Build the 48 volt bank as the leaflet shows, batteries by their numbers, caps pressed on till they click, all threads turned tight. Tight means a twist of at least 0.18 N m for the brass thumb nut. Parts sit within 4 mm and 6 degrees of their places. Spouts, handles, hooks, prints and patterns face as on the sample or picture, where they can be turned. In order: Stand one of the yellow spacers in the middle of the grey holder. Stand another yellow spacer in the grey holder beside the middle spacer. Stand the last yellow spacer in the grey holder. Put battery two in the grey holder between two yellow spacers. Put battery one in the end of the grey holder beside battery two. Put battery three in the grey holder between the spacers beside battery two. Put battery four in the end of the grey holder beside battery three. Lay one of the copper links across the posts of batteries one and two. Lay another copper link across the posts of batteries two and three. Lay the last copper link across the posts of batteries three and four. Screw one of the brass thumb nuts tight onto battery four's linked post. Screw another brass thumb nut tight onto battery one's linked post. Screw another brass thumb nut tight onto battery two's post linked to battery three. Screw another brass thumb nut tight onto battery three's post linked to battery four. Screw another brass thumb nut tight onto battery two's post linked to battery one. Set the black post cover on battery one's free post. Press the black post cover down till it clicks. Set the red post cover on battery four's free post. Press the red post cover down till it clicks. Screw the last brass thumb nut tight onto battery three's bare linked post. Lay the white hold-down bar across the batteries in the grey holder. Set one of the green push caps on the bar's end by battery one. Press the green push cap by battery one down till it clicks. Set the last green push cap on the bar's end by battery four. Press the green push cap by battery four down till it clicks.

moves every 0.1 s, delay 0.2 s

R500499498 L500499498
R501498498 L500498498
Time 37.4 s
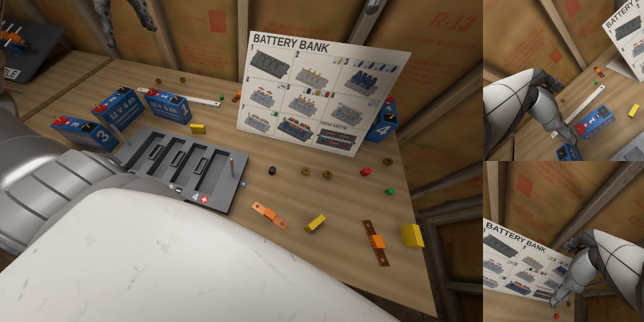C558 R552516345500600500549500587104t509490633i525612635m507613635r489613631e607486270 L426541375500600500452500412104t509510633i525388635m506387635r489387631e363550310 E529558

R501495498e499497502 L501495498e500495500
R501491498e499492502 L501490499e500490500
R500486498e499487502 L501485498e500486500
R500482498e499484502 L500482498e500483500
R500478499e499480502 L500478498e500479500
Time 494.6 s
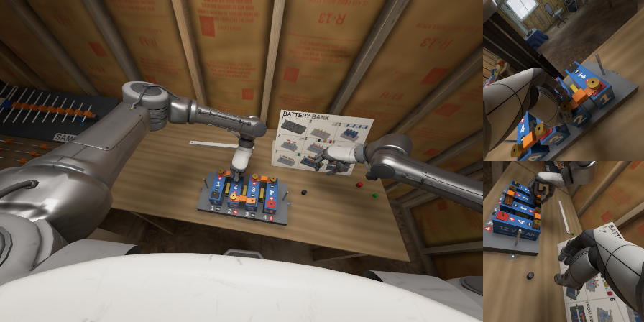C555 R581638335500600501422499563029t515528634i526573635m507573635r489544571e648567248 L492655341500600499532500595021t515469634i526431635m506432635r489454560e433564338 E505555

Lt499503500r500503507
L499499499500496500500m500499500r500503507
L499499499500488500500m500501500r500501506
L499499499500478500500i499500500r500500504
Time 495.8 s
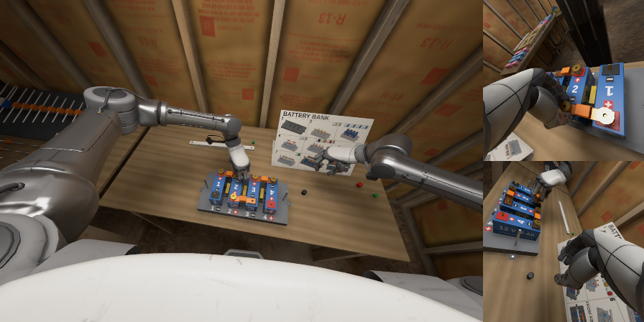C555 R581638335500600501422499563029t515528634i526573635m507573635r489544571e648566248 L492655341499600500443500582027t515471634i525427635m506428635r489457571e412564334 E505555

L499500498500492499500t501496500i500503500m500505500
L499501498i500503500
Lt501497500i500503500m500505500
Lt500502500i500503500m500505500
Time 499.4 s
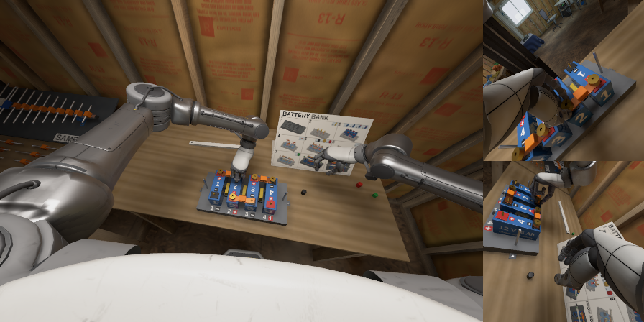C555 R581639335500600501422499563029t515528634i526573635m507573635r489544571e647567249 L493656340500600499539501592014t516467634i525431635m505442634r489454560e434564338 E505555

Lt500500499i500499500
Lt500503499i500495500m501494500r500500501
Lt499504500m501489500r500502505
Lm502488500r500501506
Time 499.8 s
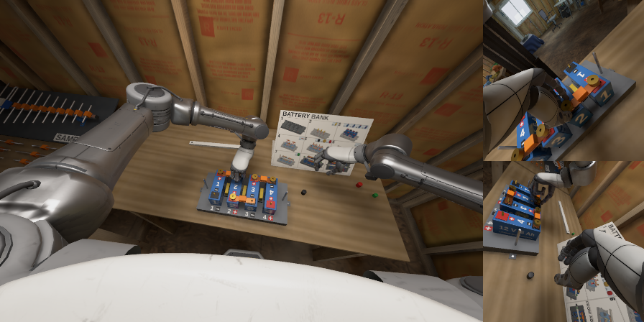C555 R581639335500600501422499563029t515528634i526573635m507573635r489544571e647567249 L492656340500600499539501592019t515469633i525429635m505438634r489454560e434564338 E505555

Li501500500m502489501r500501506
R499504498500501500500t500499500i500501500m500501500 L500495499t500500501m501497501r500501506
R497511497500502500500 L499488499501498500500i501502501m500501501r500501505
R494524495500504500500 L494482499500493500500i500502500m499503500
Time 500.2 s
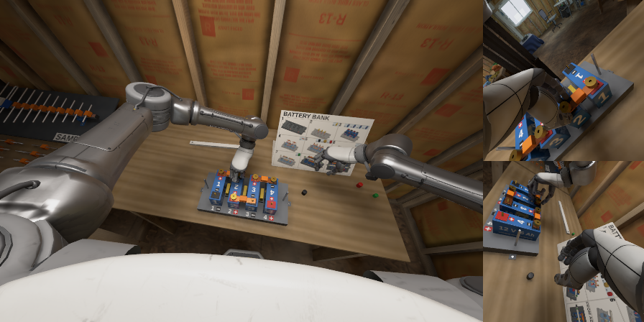C555 R581639335500600501422499563029t515528634i526573635m507573635r489544571e648567248 L492656341500600499539501592031t515472634i525425635m507424635r489455567e435564338 E505555

R491537494500506499500 L486481500500487500500
R488547492500508499500 L480482502500483500500m500501500
R487551492500508500500 L476483503500480500500
R488548492501508500500 L474485502499480500500e465489495
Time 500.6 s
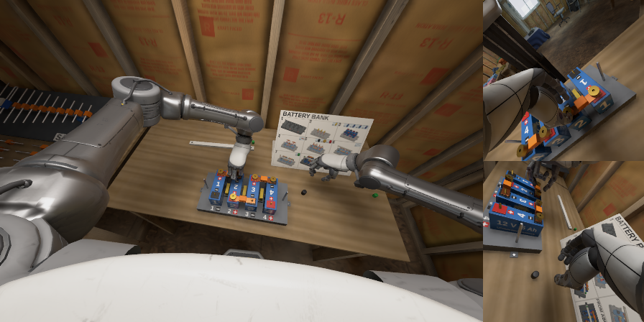C555 R579651333500600500427500568031t515527634i526574635m507574635r489544571e646575247 L489649341500600500527500596028t515472634i526428635m507427635r489456571e429560338 E505555

R491539493501507500500 L473486502500480500500e465487494
R493529494501505499500 L473486502500480500500e465489492
R495519496500503499500 L473487502500479499500e464489490
R497510498500502500500 L473488503499480499500
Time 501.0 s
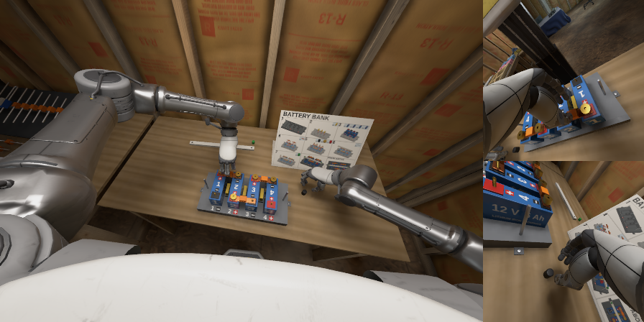C555 R575670330500600500435500576031t515527634i526574635m507574635r489544571e638595241 L478642343500600500494500600028t515472634i526428635m507427635r489456571e410554335 E505555

R498503499 L473487503499480500500
L473487503500480500500
L473487502500480500500
L472488502500480500500
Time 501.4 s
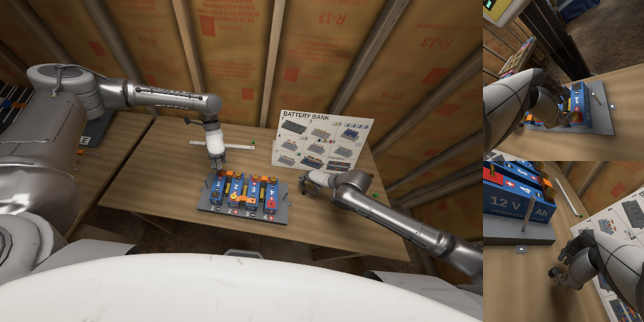C555 R574673330500600500436500577031t515527634i526574635m507574635r489544571e636598240 L467637344500600500465500594028t515472634i526428635m507427635r489456571e395549329 E505555

L472488503500480500500
L473487503500480500500e472487481
L474487503500480500500e474486481
L474487503500480500500e475485478
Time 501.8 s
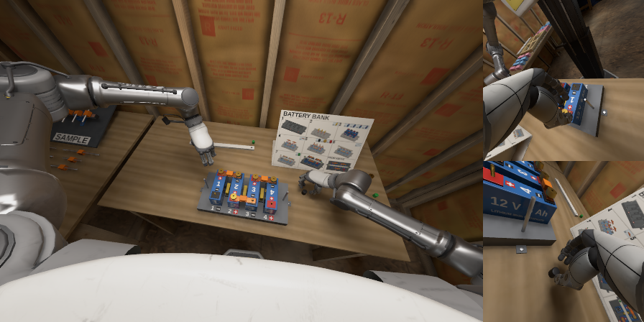C555 R575673330500600500436500577031t515527634i526574635m507574635r489544571e637598240 L456632346500600500440500580028t515472634i526428635m507427635r489456571e381544321 E505555

L474488502500480499500
L473487502500480499500
R500499499 L473487502500480500500
L474487502500480500500
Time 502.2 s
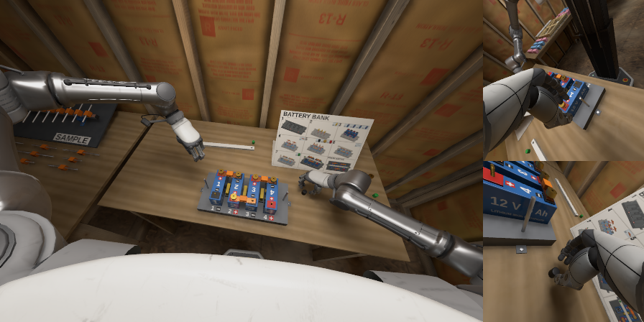C555 R575673330500600500436500577031t515527634i526574635m507574635r489544571e636598240 L445627347501600500419500559028t515472634i526428635m507427635r489456571e370538311 E505555

L475488502500481500500
L478490502500483500500
L484492501500488500500
L491495500500493500500
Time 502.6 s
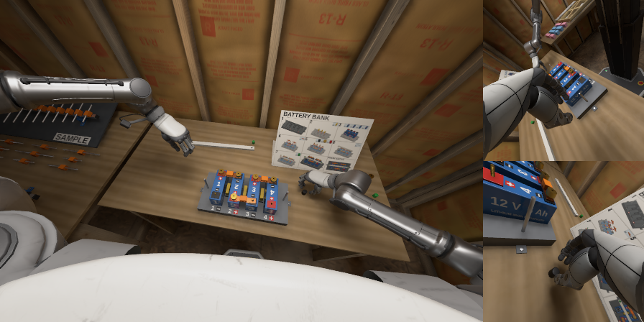C555 R575673330500600500436500577031t515527634i526574635m507574635r489544571e637598241 L435622349500600500406500535028t515472634i526428635m507427635r489456571e362533301 E505555

hold
L500499500
L500499499500500500500e503498504
L500499499
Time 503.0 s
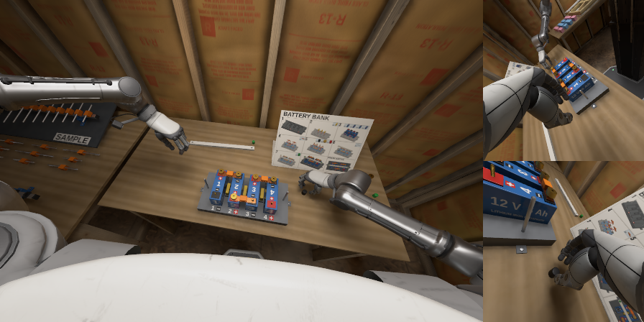C555 R575673330500600500436500577031t515527634i526574635m507574635r489544571e637598241 L432621349500600500404500529028t515472634i526428635m507427635r489456571e360532299 E505555

hold
hold
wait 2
L502499498
R499499500
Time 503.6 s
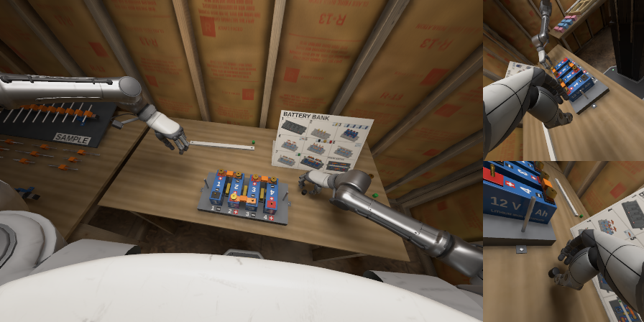C555 R575674330500600500436500577031t515527634i526574635m507574635r489544571e637598241 L432621349500600500404500528028t515472634i526428635m507427635r489456571e361531299 E505555

hold
hold
L500500499
R501501499
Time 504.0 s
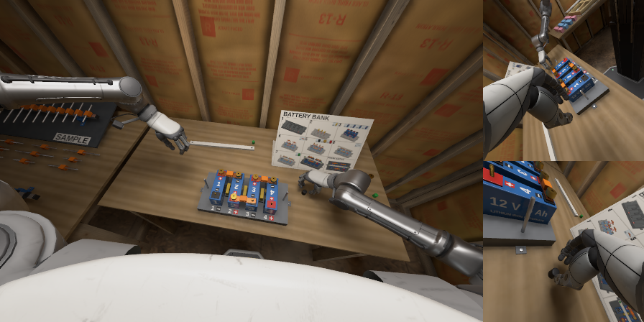C555 R574673331500600500436500577031t515527634i526574635m507574635r489544571e636598241 L433621349500600500404500529028t515472634i526428635m507427635r489456571e361531299 E505555

R502507498
R503514498
R502516498
R501515499t500503500i500499500m500498500
R499509499t501506500i500496500m500495500
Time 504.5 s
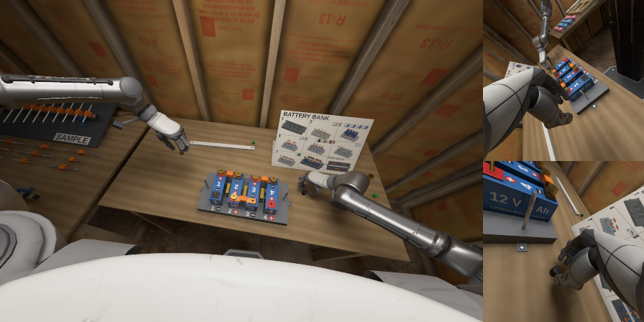C555 R575677330500600500436500577031t515527634i526574635m507574635r489544571e636599240 L433621349500600500404500528028t515472634i526428635m507427635r489456571e361532299 E505555

R499504499 L500499499
Rt501505500i500496500m500495500
Rt501504500i500496500m500495500
Rt501504500i500496500m500495500
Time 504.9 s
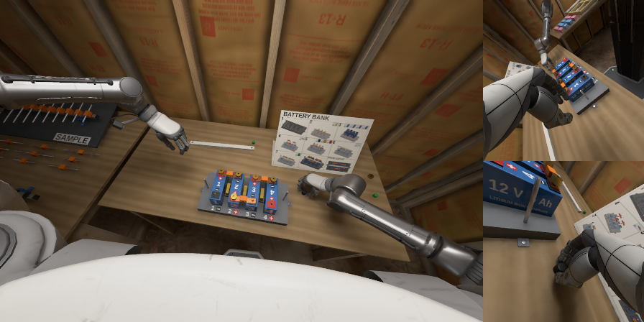C555 R575681330500600500436500577021t516533634i526570635m507569635r489544571e634602240 L433621349500600500404500528028t515472634i526428635m507427635r489456571e361532299 E505555

Rt500499500i500495500m500495500
Rt500502499i500499500m500499499
Rt501508498i499499499m500498498r500500499
Rt501513496i499498499m500497498r500500497
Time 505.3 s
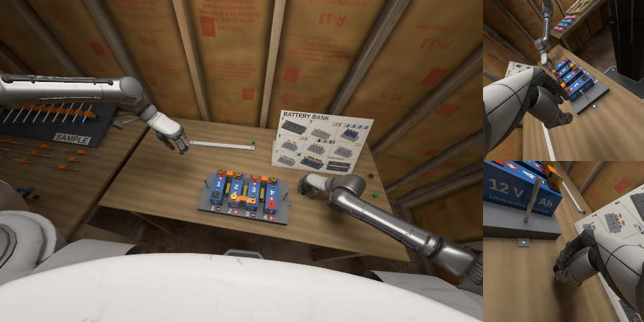C555 R575681330500600500436500577017t516533635i526567636m507565636r489544571e634602240 L433621349500600500404500528028t515472634i526428635m507427635r489456571e361532299 E505555

R501498499t501513496i499496498m500495498
R500492499t501511497i499494498r500500497
R500483499t500509497r500500497
R500469499t500509497r500500497
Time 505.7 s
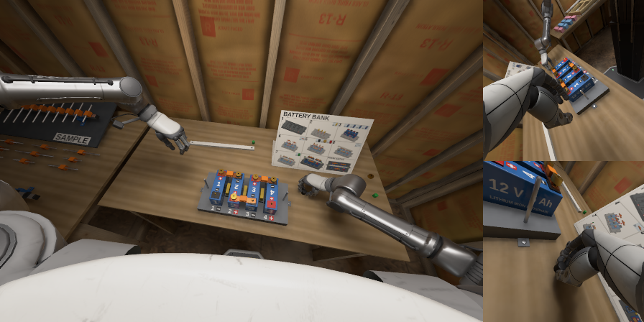C555 R575681330500600500436500577014t516537634i526568635m507566635r489544568e635601240 L433621349500600500404500528028t515472634i526428635m507427635r489456571e361532299 E505555

R500458499t500509497r500500497
R498450499t500510497r500501497
R493448498500499500500t500510497r500501497
R478455496500494500500t500510497r500501497
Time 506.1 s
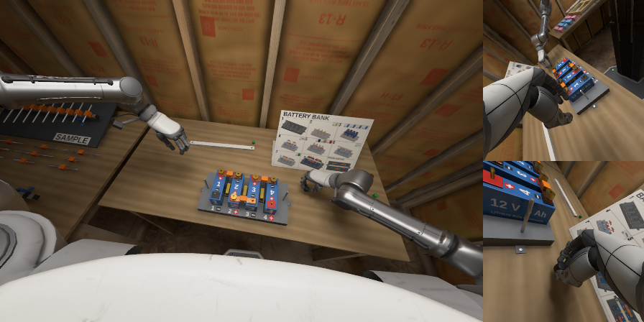C555 R575670330500600500436500577014t516536634i526568635m507565635r489544565e638596240 L433621349500600500404500528028t515472634i526428635m507427635r489456571e361532299 E505555

R463466494500488500500t500510497
R452479494500484500500t500510497r500501498
R447488493500483500500t500510497
R445493493499482500500t500510497r500502499
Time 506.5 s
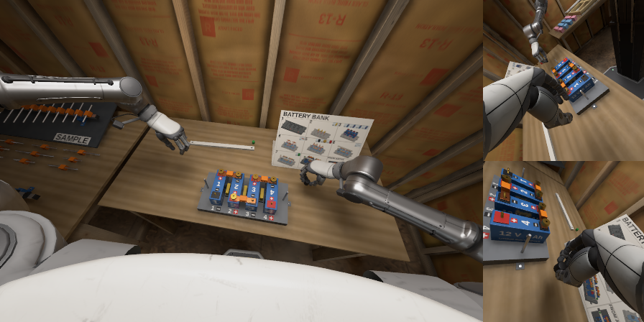C555 R565650329500600501428500569014t516536634i526568635m507565635r489545561e640589248 L433621349500600500404500528028t515472634i526428635m507427635r489456571e361532299 E505555

R444494492499482501500t500510497
R445495492500483501500t500510497
R446495492500483501500t500510497
R445495492500483500500t500510497
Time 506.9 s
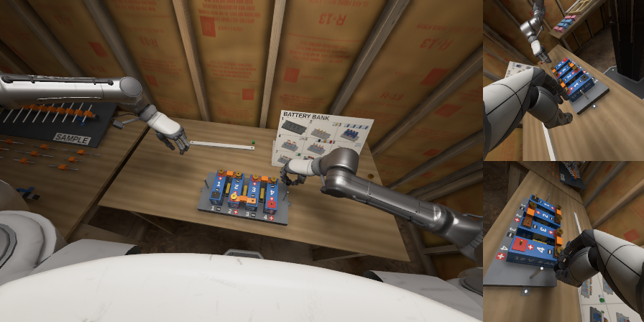C555 R545648326501600500414500551014t516536634i526568635m507565635r489547560e635594259 L433621349500600500404500529028t515472634i526428635m507427635r489456571e361532299 E505555

R445495493500483500500t500510497
R445495493500483501500t500510497
R446495492500483501500t500510497
R446495492500483500500t500510497
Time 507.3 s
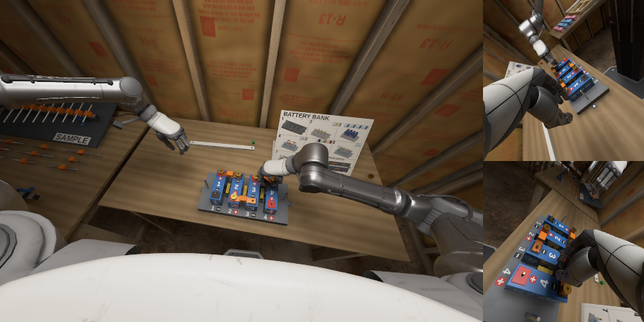C555 R519646323501600500403501526014t516536634i526568635m507565635r489547560e619600280 L433621349500600500404500528028t515472634i526428635m507427635r489456571e361532299 E505555

R446494492500483501500t500510497
R446495492500483501500t500510497
R447496492500483501500t500509497
R447497492500483501500t500509497e449498530
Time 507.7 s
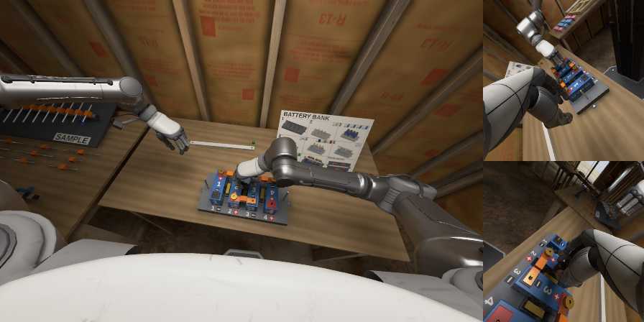C555 R496644320500600500400500501014t516536634i526568635m507565635r489547560e601601296 L433621349500600500404500529028t515472634i526428635m507427635r489456571e361531299 E505555

R450499492500484501500t499509498e450498525
R461504493500488500500t499510498
R475509495500494500500t499510498
R489511497500498501500t499510497
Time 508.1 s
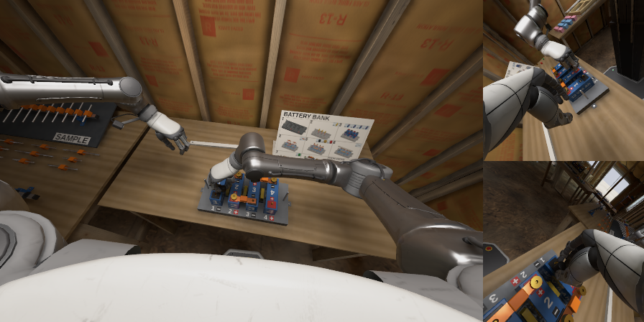C555 R476644318500600500402500480014t516536634i526568635m507565635r489547560e585601305 L433621349500600500404500528028t515472634i526428635m507427635r489456571e361531298 E505555

R499511498t499510497
R502506499t499510497
Rt499510497
Rt499510497
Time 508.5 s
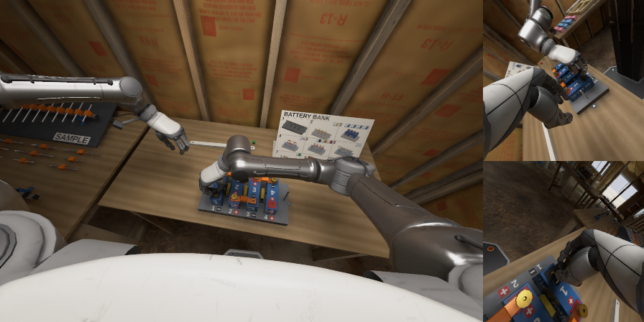C555 R470648317500600500403500474014t516536634i526567635m507565635r489547560e578602306 L433621349501600500404501528028t515472634i526428635m507427635r489456571e362531299 E505555

Rt499510497
Rt499510497
Rt499510497
Rt499510497
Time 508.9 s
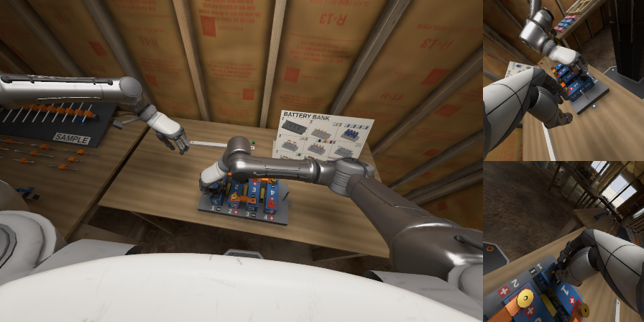C555 R469649317500600500403500474014t516536634i526567635m507565635r489547560e578602306 L433621349501600500404501528028t515472634i526428635m507427635r489456571e361531299 E505555

Rt499510497
Rt499510497
Rt499510497
R501500499t499510497
R501501499t499510497
R502503500t499510497
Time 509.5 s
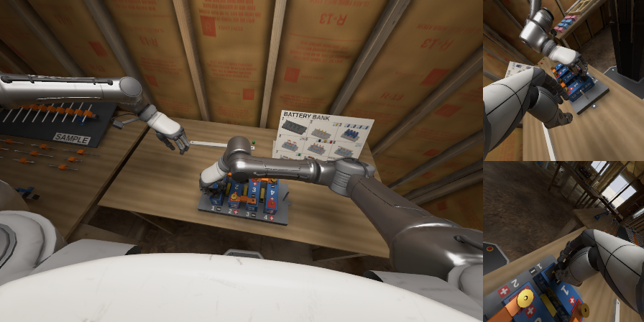C555 R470649317500600500403500474014t516536634i526567635m507565635r489547560e578602306 L433621349501600500404501528028t515472634i526428635m507427635r489456571e361531299 E505555

R502504500t499510497
R501505500t499510497
R501506499t499510497
R501508499t499510497
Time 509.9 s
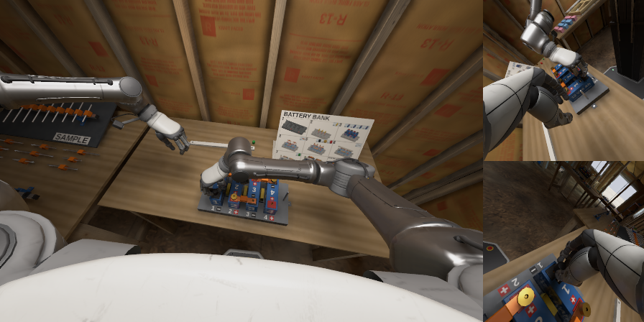C555 R470650317500600500403500474014t516536634i526567635m507565635r489547560e578603305 L433621349501600500404501528028t515472634i526428635m507427635r489456571e361531299 E505555

R501509498t499510497
R501508498t499510497
R501505499t499510497
Rt499510497
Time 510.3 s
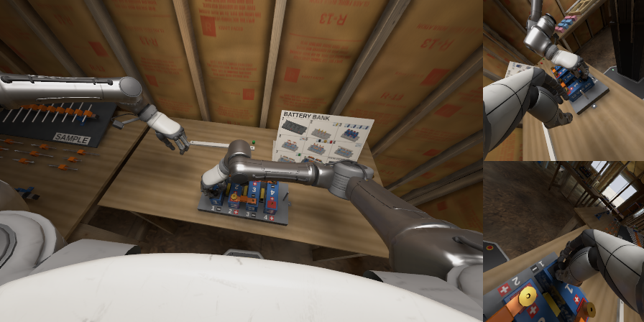C555 R470654317500600500403500474014t516536634i526567635m507565635r489547560e578604304 L433621349501600500404501528028t515472634i526428635m507427635r489456571e361531299 E505555

Rt498510497
Rt498510497
Rt498510497
Rt498510497
Rt498510497
R502499498t498510497
Rt498510497m500496499
Rt498510497
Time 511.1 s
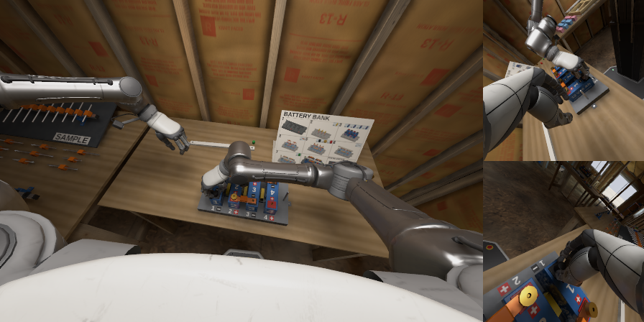C555 R470655317500600500403500474014t516536634i526567635m507565635r489547560e578605304 L433621349501600500404501528028t515472634i526428635m507427635r489456571e361531299 E505555

Rt498510497
Rt498510497i500495499
Rt499505498i500497499m500498499
Rt500499500i499500500m500499500
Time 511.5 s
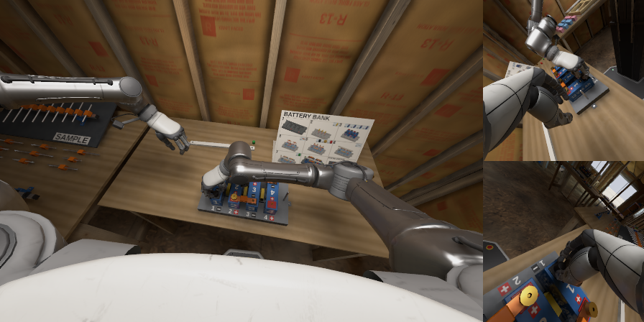C555 R470655317500600500403500474014t516536634i526568635m507565635r489547560e578605304 L433621349501600500404501528028t515472634i526428635m507427635r489456571e361531298 E505555

Ri499501500m500501500
hold
Rt500499500i500501500m500501500
Ri500501500m500501500
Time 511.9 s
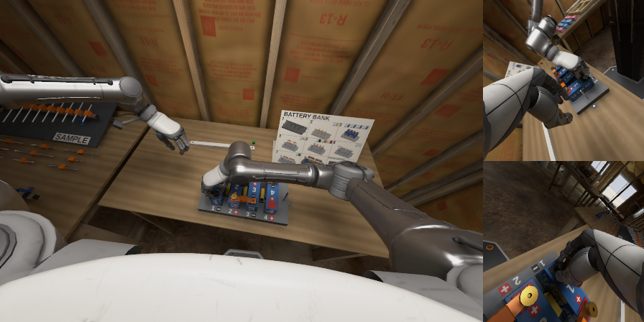C555 R470655317500600500403500474017t516535634i525569635m507567635r489547560e578605304 L433621349501600500404501528028t515472634i526428635m507427635r489456571e361531299 E505555

Rt499497500i500504500m500504500
hold
Ri500502500
Rt500498500r500498505
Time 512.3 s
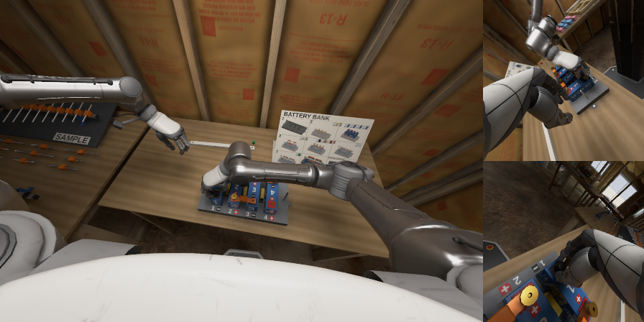C555 R470655317500600500403500474022t516533634i525572635m507569636r489547560e578605304 L433621349501600500404501528028t515472634i526428635m507427635r489456571e361531299 E505555

R500496499i500499500r500497507
R500492498i500498500r500497507
R500488497r500499506
R501487497
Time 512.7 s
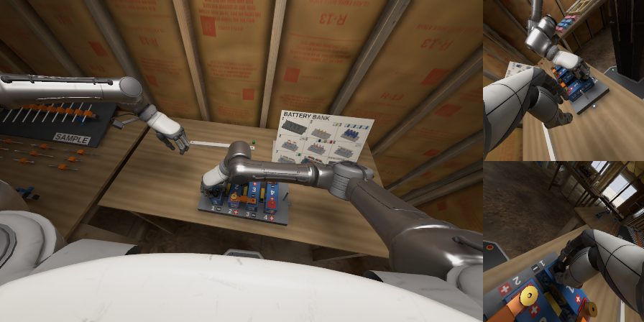C555 R470654317500600500403500474025t515531634i525572635m507571636r489544566e578604304 L433621349501600500404501528028t515472634i526428635m507427635r489456571e361531299 E505555

R500489497r500500503
hold
hold
hold
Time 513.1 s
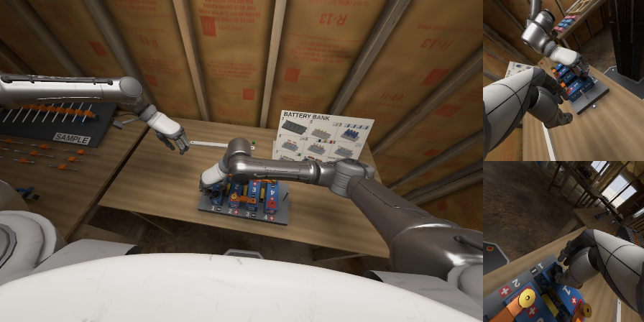C555 R470650317500600500403500474024t515531634i525571635m507571636r489544571e578603305 L433621349501600500404501528028t515472634i526428635m507427635r489456571e361531299 E505555

R501499499t501503500i500497500m500496500
Rt501505500i500496500m500495500
Ri500495500m500494500
Rt501504500i500495500m500494500
Rt501504500i500495500m500494500
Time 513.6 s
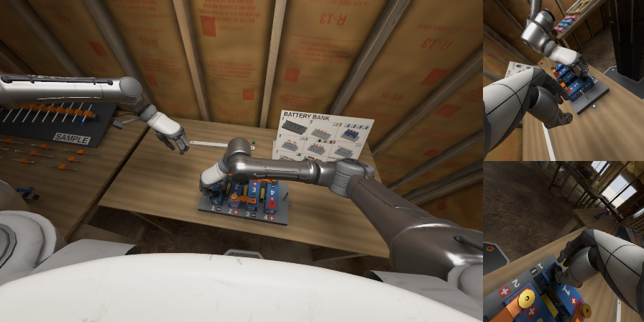C555 R470650317500600500403500474018t516534634i525568635m507567636r489544571e578603305 L433621349501600500404501528028t515472634i526428635m507427635r489456571e361531299 E505555

Rt501504500i500495500m500494500
Rt501504500i500495500m500494500
Rt501504500i500495500m500494499
Rt501504500i500495500
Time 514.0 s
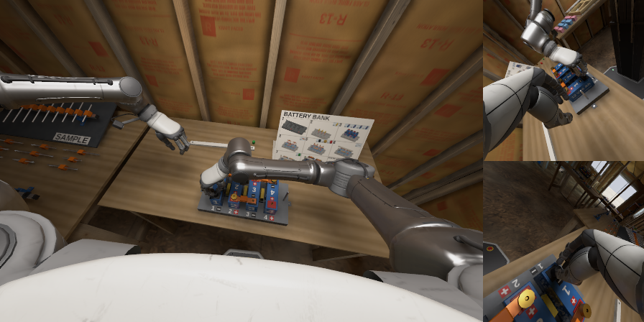C555 R470650317500600500403500474005t517539634i526561635m507559636r489544571e578603305 L433621349501600500404501528028t515472634i526428635m507427635r489456571e361531299 E505555

Rt501504500i500495500m500498500
R501501499t501504500
R501504499t500503499i500498499m500499499
R501507499t502516494i498491497m499492496r500500498
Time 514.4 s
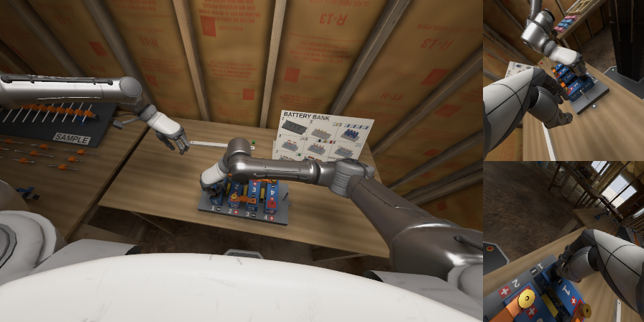C555 R470650317500600500403500474000t517543634i526556636m507555636r489544571e578603305 L433621349501600500404501528028t515472634i526428635m507427635r489456571e361531299 E505555

R501509499t503529486i496485493m498486492r500500497
R502511499t502522490i497488495m499490494r500500497
R502514499t504533483i494483492m498487492r500500497
R502516499t505537479i493482491m497486491r500500497
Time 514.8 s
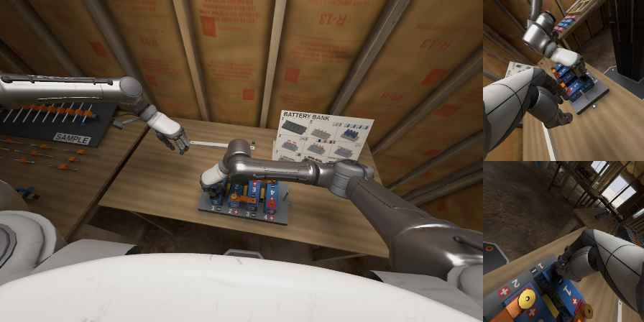C555 R469652317499600500403499474000t518546633i527553635m508551633r489544568e578604305 L433621349500600500404500528028t515472634i526428635m507427635r489456571e361532299 E505555

Rt505537479i493483491r500500497
Rt505537479r500501497
Rt504531481i493478489m499495497r500501497
Rt504530482r500501497
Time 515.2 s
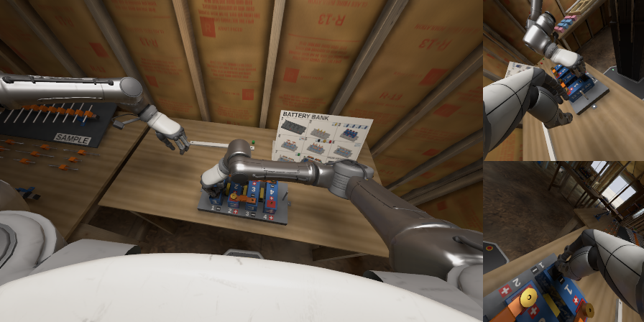C555 R469652318499600500403499474000t519552631i527557636m505540627r489544565e577604306 L433621350500600500404500528028t515472634i526428635m507427635r489456571e361532300 E505555

Rt503530482m500498499r500501497
Rt503529482
R499514499t503529482i493476489r500501498
R499515500t503529482r500501499
